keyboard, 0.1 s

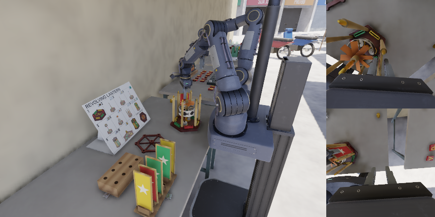R 274 312 1352, 0 100 0, 43 0 90, 28. L 134 466 1161, 0 100 0, -13 0 99, 19. Base. Camera 1460, -1 43 90, 100 2 0

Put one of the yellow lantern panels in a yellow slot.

-
